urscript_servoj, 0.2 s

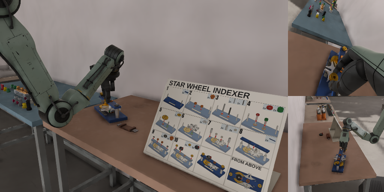R joints -16 15 116 35 -109 -47, 489 240 120, 0 0 -100, 16 99 0, 12, tips 19 34 148, 21 75 150, 8 54 75, -13 51 68. Torso joints 677. Base. Camera 107 -821 442, 47 84 -27, 87 -49 -1
servoj([-0.2747, 0.2557, 2.0180, 0.6167, -1.8983, -0.8136])
rq_move(229)
set_thumb([0.019, 0.034, 0.148])
set_index([0.021, 0.075, 0.150])
set_middle([0.008, 0.054, 0.075])
set_ring([-0.013, 0.051, 0.068])
set_torso([0.677])
set_base([0.000, 0.000, 0.0000])

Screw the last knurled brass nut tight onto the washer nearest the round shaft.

servoj([-0.2298, 0.2975, 2.0176, 0.5981, -1.9069, -0.7494])
rq_move(255)
set_thumb([0.021, 0.045, 0.146])
set_index([0.023, 0.063, 0.147])
set_ring([-0.013, 0.051, 0.067])
set_base([0.000, 0.000, -0.0005])
